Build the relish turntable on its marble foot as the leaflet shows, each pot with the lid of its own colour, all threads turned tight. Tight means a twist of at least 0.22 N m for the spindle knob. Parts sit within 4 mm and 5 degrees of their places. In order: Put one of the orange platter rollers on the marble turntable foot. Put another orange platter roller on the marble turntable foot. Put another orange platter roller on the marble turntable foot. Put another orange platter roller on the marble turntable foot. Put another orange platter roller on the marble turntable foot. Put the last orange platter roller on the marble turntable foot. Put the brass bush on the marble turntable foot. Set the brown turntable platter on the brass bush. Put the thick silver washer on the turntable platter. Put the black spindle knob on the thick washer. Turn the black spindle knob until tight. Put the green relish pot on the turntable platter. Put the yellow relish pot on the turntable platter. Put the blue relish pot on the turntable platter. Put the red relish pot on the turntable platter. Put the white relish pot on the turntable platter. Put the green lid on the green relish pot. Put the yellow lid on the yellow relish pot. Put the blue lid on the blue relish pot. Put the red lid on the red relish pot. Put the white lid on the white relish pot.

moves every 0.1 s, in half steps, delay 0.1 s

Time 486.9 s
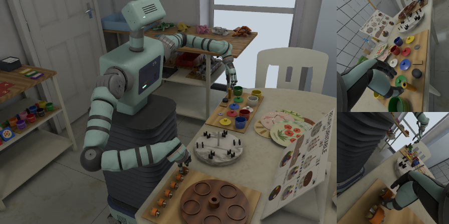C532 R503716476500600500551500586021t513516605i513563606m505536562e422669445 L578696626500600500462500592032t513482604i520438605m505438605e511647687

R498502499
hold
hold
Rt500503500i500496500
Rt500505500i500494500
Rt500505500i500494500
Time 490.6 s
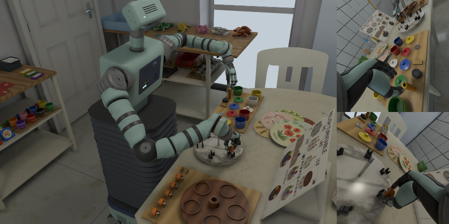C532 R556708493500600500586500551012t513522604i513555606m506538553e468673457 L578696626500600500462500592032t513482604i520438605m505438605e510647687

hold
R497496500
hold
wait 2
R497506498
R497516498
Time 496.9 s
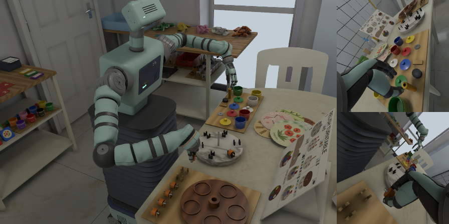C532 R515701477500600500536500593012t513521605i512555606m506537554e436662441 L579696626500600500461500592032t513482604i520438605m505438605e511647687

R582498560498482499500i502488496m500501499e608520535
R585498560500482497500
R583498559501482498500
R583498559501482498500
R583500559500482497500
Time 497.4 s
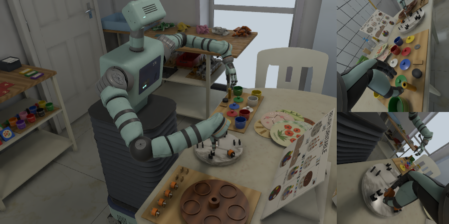C532 R539701493499600500518500598012t513521605i513554605m506537553e466665450 L579696626500600500461500592032t513482604i520438605m505438605e510647687

R583500559500482497500
R583502559500482497500
R580508556500482497500
R562518543500486497500
R537526527500490497500
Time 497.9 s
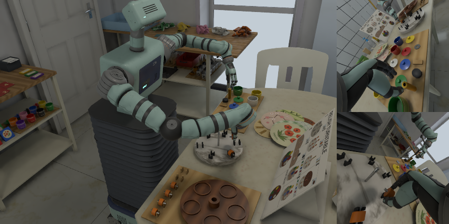C532 R562703509499600500501500600012t513521605i513554605m506537553e492660471 L579696626500600500461500592032t513482604i520438605m505438605e510647687

R516522512501494498500
R503510502
R497500500500500497500
R496498499
hold
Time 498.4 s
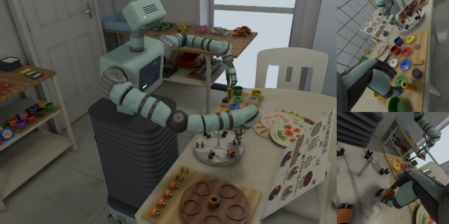C532 R566707512500600500497500600012t513521605i513554605m506537553e498659480 L578696626500600500461500592032t513482604i520438605m505438605e510647687

R496498499
R494500501501502498500
R494506501
R494512501
R494510501
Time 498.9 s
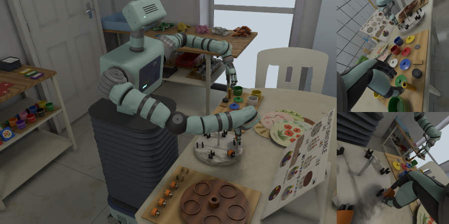C532 R566708512500600500498500600012t513521605i513554605m506537553e497660480 L579696626500600500461500592032t513482604i520438605m505438605e510647687

R496504499
hold
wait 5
R497494500
hold
hold
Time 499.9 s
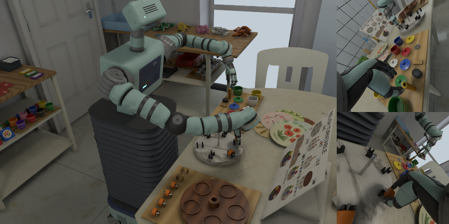C532 R566709512500600500498500600012t513521605i513554605m506537553e497661480 L579696626500600500461500592032t513482604i520438605m505438605e510647687

hold
R497506498500502500500
R497514498
R497514500
R497508500
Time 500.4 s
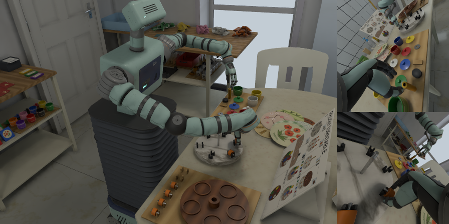C532 R566712512500600500498500600012t513521605i513554605m506537553e497662481 L579696626500600500461500592032t513482604i520438605m505438605e510647687

R497502500
hold
hold
R496498499500502500500t500509498i501491498
Rt500503499i500497499
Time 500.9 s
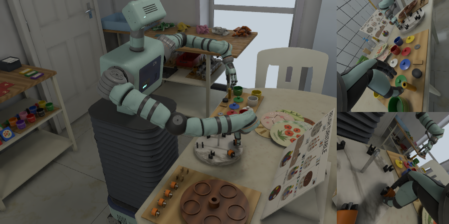C532 R566713512500600500499500600012t513521605i513554605m506537553e497662481 L579696626500600500461500592032t513482604i520438605m505438605e510647687

R496496499500504500500t500499500i500501500
Rt500499500i500501500
R497486500t500498500i500502500
R496472499t500498500i500502500
R494454495500502500500t500495500i500506500m500500501
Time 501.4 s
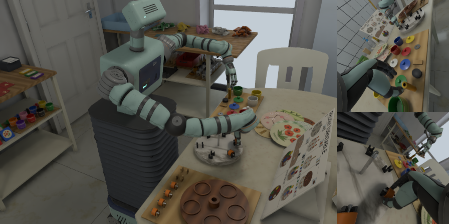C532 R565711512500600500501500600016t512519605i512557606m506537553e496662480 L579696626500600500461500592032t513482604i520438605m505438605e510647687

R487442491500504500500t500497500m500499505
R463448473500508500500m500499506
R440464453500512500500m500499506
R424482441502514501500m499500504
R417496437502514501500m499500503
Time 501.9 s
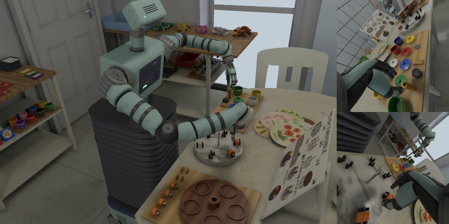C532 R556700505501600499508501600021t512516605i512563606m506536560e489662467 L579696626500600500461500592032t513482604i520438605m505438605e510647687

R414502434502516501500
R414504434502516501500
R414506434502516501500
R414506434500516503500
R414506434500516503500
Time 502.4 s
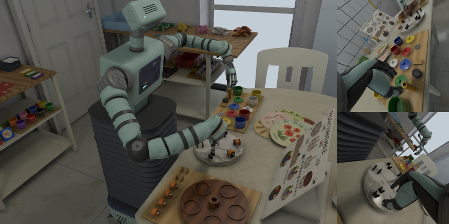C532 R533701487501600500524500597021t512516605i512563606m505536562e463666449 L578696626500600500461500592032t513482604i520438605m505438605e510647687

R414506434502516501500
R415506433500514500500
R415506433499516502500
R416506436500516503500
R417506437502516501500e406480496
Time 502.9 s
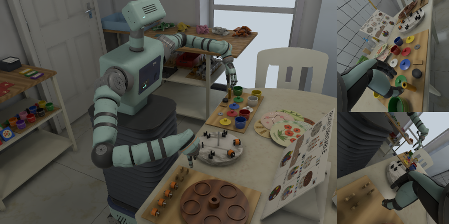C532 R510703469500600500538500592021t512516605i512563606m505536562e434662441 L578696626500600500461500592032t513482604i520438605m505438605e510647687

R420512436500516500500e410482504
R425520443499514502500
R447526461499510502500
R471528479500508500500
R487516491
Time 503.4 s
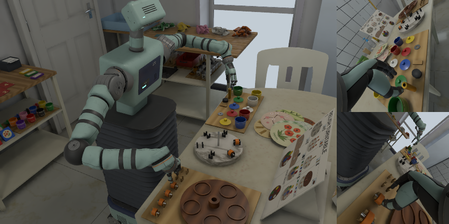C532 R492708455501600500550500587021t512516605i512563606m505536562e412658442 L578696626500600500461500592032t513482604i520438605m505438605e510647687

hold
R499498502499500502500
R499498502
R499500502
R500512500
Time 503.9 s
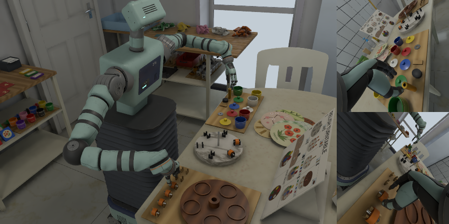C532 R491710455500600500551500586021t512516605i512563606m505536562e410658442 L578696626500600500461500592032t513482604i520438605m505438605e510647687

R500524500
R500528500
R499526502
R499516502
hold
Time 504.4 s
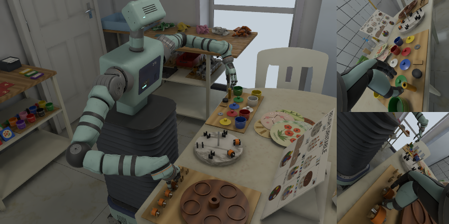C532 R492717455500600500551500586021t512516605i512563606m505536562e411662444 L578696626500600500461500592032t513482604i520438605m505438605e510647687

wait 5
R499498502
hold
hold
hold
Rt500505500i500493500
hold
Rt500505500i500493500
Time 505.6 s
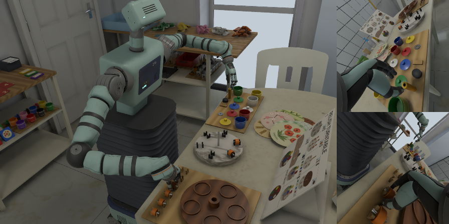C532 R492717455500600500551500586018t512518605i512560606m505536562e412663444 L578696626500600500461500592032t513482604i520438605m505438605e510647687

Rt500505500i500493500
Rt500502500i500493500
Rt501503499i501495498
Rt501508498i502491497m500500498
Rt501512497i502489496m500500497
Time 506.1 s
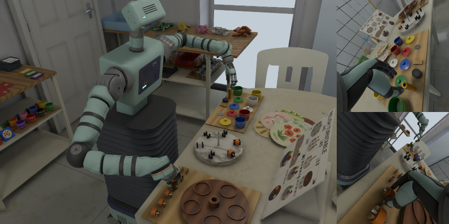C532 R492717455500600500551500586013t513520605i513554606m505536562e412663444 L578696626500600500461500592032t513482604i520438605m505438605e510647687

R498488499
R499468502t501512497i501489497m500500497
R507452510500506500500
R519442524500518500500m500500497
R534444542500528500500
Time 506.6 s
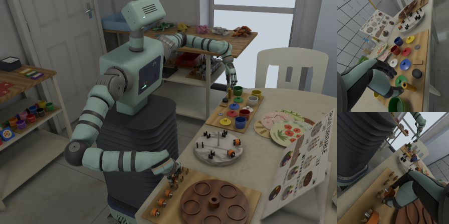C532 R493710456500600500554500584012t513521604i513554606m505536558e411659443 L578696626500600500461500592032t513482604i520438605m505438605e510647687

R543456556500532500500
R550468564501534498500m500500498
R555474568501536498500e541522498
R556478569501536498500
R555478568501536498500m500501498
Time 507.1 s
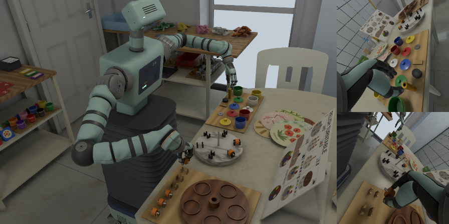C532 R507700473499600499578501563011t513521604i513554606m505536554e418658440 L578696626500600500461500592032t513482604i520438605m505438605e511647687

R553478569501536498500
R553478569501536498500e578534512
R555478568501536498500e587534520
R555478568501536498500e594528524
R553478569500536500500e602522530
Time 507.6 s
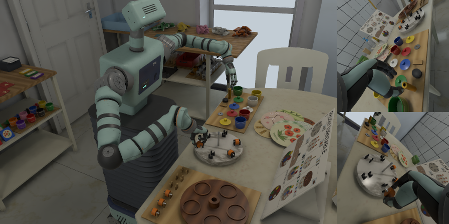C532 R522695491500600500594500533012t513521604i513554606m505537553e439666443 L578696626500600500461500592032t513482604i520438605m505438605e510647687

R553478569500536500500e604516537
R555482568501536498500e603512546
R553484566501536498500e600508554
R552488568501536498500
R553494569501536498500
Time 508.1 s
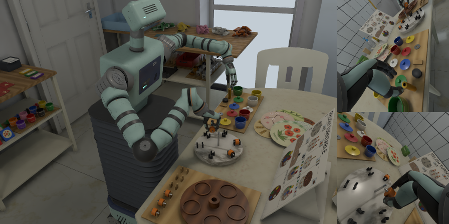C532 R538691510499600500600501499012t513521604i513554606m505537553e467670454 L579696626500600500461500592032t513482604i520438605m505438605e510647687

R552506568500536500500
R550518564500534500500
R544536555501534498500
R532556544501536498500
R520560527501530498500
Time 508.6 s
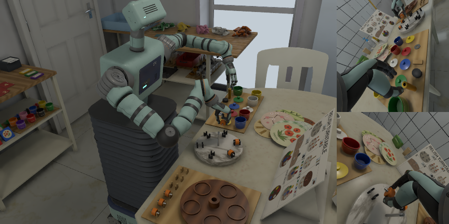C532 R553697528499600500594501466012t513521604i513554606m505537553e488671475 L579696626500600500461500592032t513482604i520438605m505438605e510647687

R509550512501522498500
R499532502501514498500
R496512499
Rt500511497i502488496
hold
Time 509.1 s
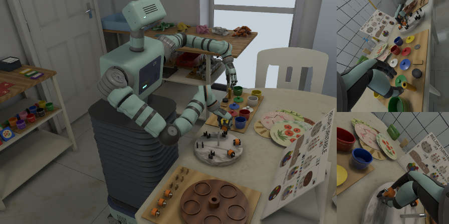C532 R555707530500600500588500453012t513521604i513554606m505537553e489676483 L578696626500600500461500592032t513482604i520438605m505438605e510647687

hold
R498500496
R496504495
R498510496
R497512498
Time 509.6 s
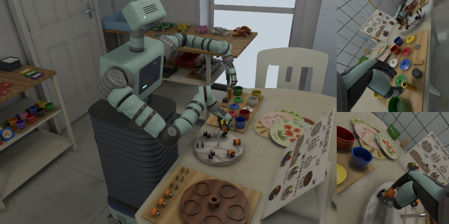C532 R555708530500600500588500453012t512521604i513554605m505537553e488677483 L579696626500600500461500592032t513482604i520438605m505438605e510647687

hold
R497500500
hold
hold
R497506500
R497516500
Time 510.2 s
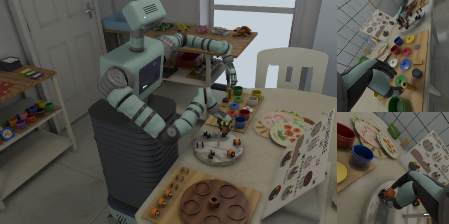C532 R555710530500600500588500453012t512521604i513554605m505537553e488677483 L579696626500600500461500592032t513482604i520438605m505438605e510647687

R498514499
R498508499
R497504500
hold
hold
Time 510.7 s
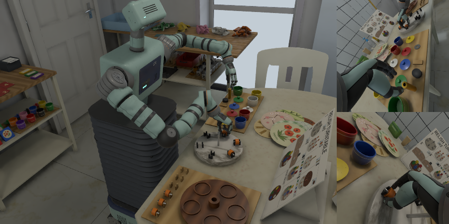C532 R555713530500600500588500453012t512521604i513554605m505537553e487678483 L579696626500600500461500592032t513482604i520438605m505438605e510647687

Rt500506499i501494499
R498498499500498500500t500499500i500499500
R498498499500496500500i500501500
R498496499t500498500i500501500
R497486500t500498500i500502500
R497472500t500497500i500503500
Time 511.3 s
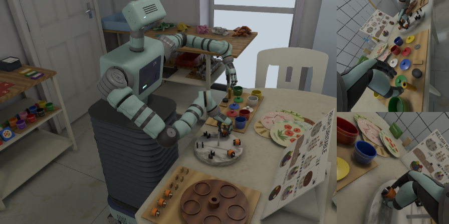C532 R555714530500600500589500454015t512519604i513555606m505537553e487678482 L579696626500600500461500592032t513482604i520438605m505438605e510647687

R496446499t500496500i500506500m500500503e512484497
R494424495500498500500t501497500m500500505
R483420480500488500500t501499500i500504500m500500505
R468426462500476500500m500500505
R456446445500470500500m500500504
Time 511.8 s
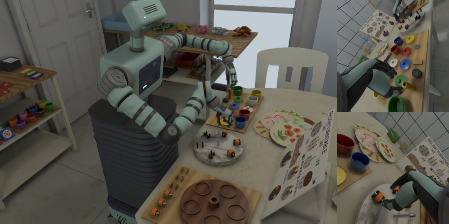C532 R553699528500600500591500458022t513515604i513562606m505537557e489674480 L579696626500600500461500592032t513482604i520438605m505438605e510647687

R445468432500466500500m500499503
R439486428499464502500m500500502
R439498425499464502500
R440506426500466500500m500500501
R440510426500466500500
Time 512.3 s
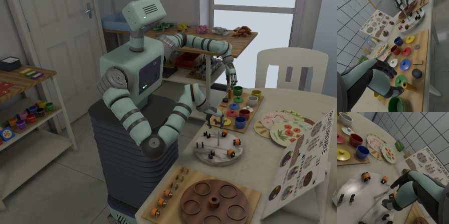C532 R541691513500600500599500485022t513516604i513563606m505537561e472672458 L578696626500600500461500592032t513482604i520438605m505438605e510647687

R440512426499464502500
R440514426499464502500
R440514426500464500500
R439514428500464500500
R440514426500466500500e403466480
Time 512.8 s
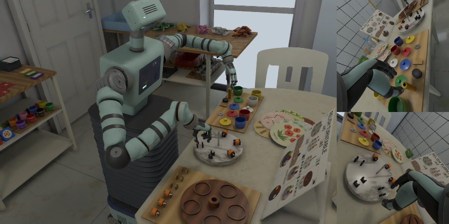C532 R523695490500600500597500523022t513516604i513563606m505536562e441667443 L578696626500600500461500592032t513482604i520438605m505438605e510647687

R442514427499466502500e414466489
R442514427499464502500e426462493
R442514427500464500500e434462496
R441514429500464500500e443468500
R441512429499464502500e455476504
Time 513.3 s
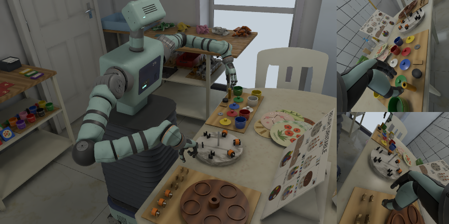C532 R507699470500600500585499553022t513516604i513563606m505536562e417657440 L578696626500600500461500592032t513482604i520438605m505438605e510647687

R442512427499464502500
R441516429499464502500
R444522431498464499500
R449528438498466499500
R464532458499472502500
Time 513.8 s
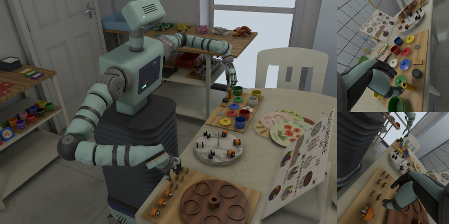C532 R491704450501600501562499578022t513516604i513563606m505536562e407652441 L578696626500600500461500592032t513482604i520438605m505438605e510647687

R478532479498480503500
R490518493
R496504499499496502500
hold
R499498502
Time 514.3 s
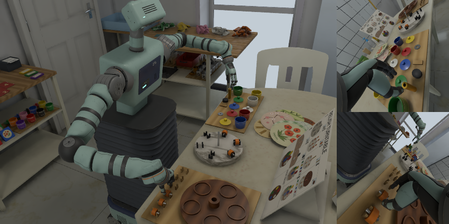C532 R486710444500600500550500587022t513516604i513563606m505536562e408655442 L578696626500600500461500592032t513482604i520438605m505438605e510647687

R499500502
R499510502
R498522503
R498528503
R499526502
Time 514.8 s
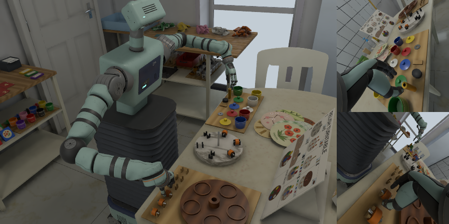C532 R486714445500600500550500587022t513516604i513563606m505536562e408656442 L578696626500600500461500592032t513482604i520438605m505438605e510647687

R499514502
R497502500
R497498500
hold
Rt500502501i500496500
Rt500504501i500494500
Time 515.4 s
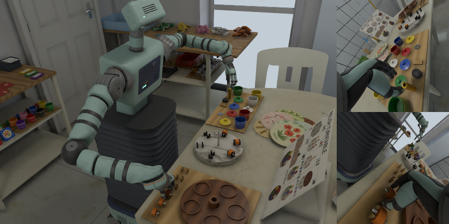C532 R486717445500600500550500587021t513516604i513563606m505536562e409659443 L578696626500600500461500592032t513482604i520438605m505438605e510647687

Rt500505500i500494500
Rt500506500i500494500
Rt500506500i500494500
Rt500501500i500497500
Rt500504498i501494498
Rt500509498i501490497m500500498
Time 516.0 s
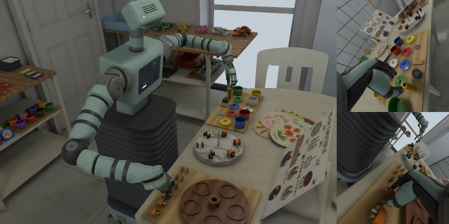C532 R486717445500600500550500587013t513521605i513556606m505536562e409659443 L578696626500600500461500592032t513482604i520438605m505438605e510647687

R500494500t501512497i502489496m500500497
R500478500
R499460502t501512497i502489497m500500497
R503446512500504500500i501489497
R513440527500506500500m500500497
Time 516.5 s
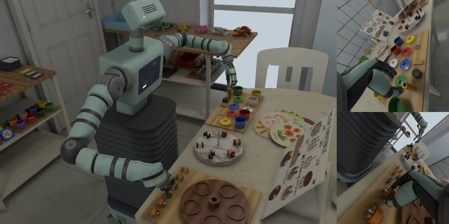C532 R486713445500600500550500587012t513521604i513554605m505536559e408656442 L578696626500600500461500592032t513482604i520438605m505438605e510647687

R528452553500510500500
R540468577500512500500
R548482587501514498500m500500498
R550492591501516498500
R550494594501514498500
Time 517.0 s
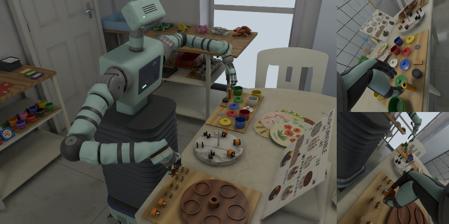C532 R495703460499600499558501581012t513522604i513555605m505537556e411653440 L578696626500600500461500592032t513482604i520438605m505438605e510647687

R550494594501514498500m500501498e555544503
R550496594501516498500
R551496592501516498500
R551494592501514498500
R550496594501514498500
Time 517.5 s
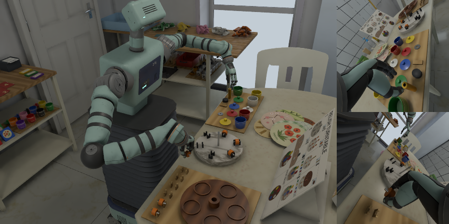C532 R509702486499600499569501572012t513522604i513555605m505537553e427663441 L578696626500600500461500592032t513482604i520438605m505438605e510647687

R548496593501516498500e586548531
R548496593501516498500e589548541
R550494594501514498500e592540548
R550496591500514497500e590532554
R548502587500514497500e582530560
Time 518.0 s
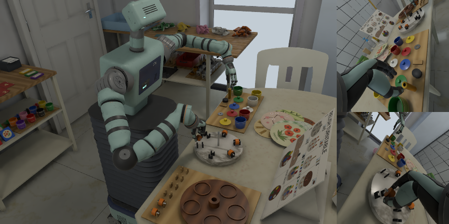C532 R523702511499600500579501562012t513522604i513555605m505538553e452674450 L579696626500600500461500592032t513482604i520438605m505438605e510647687

R542510581501514498500
R527520557500512500500
R515524531500508500500
R504516511
hold
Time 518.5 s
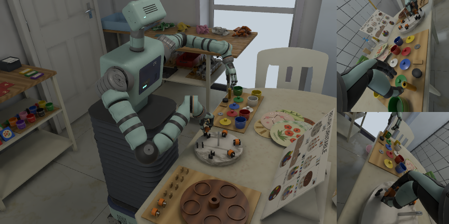C532 R534706529499600499585501552012t513522604i513555605m505538553e467681464 L579696626500600500461500592032t513482604i520438605m505438605e510647687

hold
hold
R497500500501502498500
R497504500
R497508500
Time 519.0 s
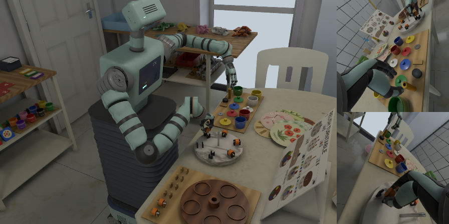C532 R534707530500600500586500551012t513522604i513555605m505538553e467682464 L579696626500600500461500592032t513482604i520438605m505438605e510647687

R497512500
hold
R498500499
hold
hold
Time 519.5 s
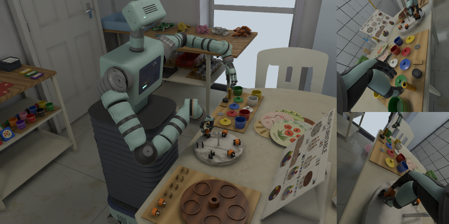C532 R534709530500600500586500551012t513522604i513555605m505538553e466683465 L579696626500600500461500592032t513482604i520438605m505438605e510647687

R497508500
R497516500
R497514500
R497510500
R497504500
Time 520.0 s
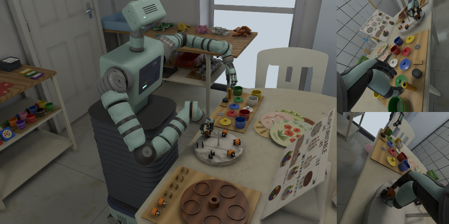C532 R534712530500600500586500551012t513521604i513554605m505538553e464685465 L579696626500600500461500592032t513482604i520438605m505438605e510647687

hold
hold
R498498499500498500500t500506499i501494499
Rt500501500i500499500
R498498499500498500500t500499500i500501500
R498496499500496500500t500498500i500502500
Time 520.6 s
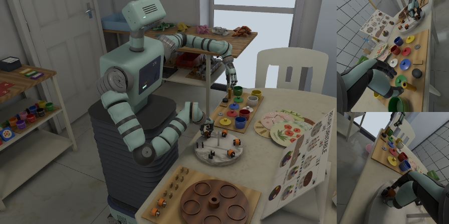C532 R534713530500600500585500552013t513521605i513555606m505538553e464685465 L578696626500600500461500592032t513482604i520438605m505438605e510647687

R498486499t500498500i500502500
R497472498t500498500i500503500
R494452495t500495500i500505500m500499503
R489440484500498500500t500497500i500505500m500499506
R475450457500494500500t500499500m500499506
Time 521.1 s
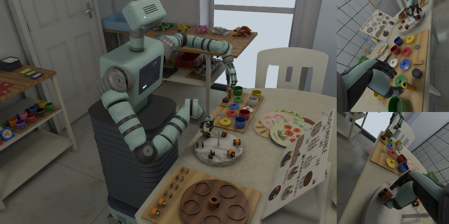C532 R533708530500600500584500554019t513517605i512559606m505537554e466682464 L579696626500600500461500592032t513482604i520438605m505438605e510647687

R459464430500490500500m500500505e451470444
R450482413500488500500m500500504e424474441
R446496405500486500500e410472444
R446502405500486500500e405468450
R446504405500486500500e405464457
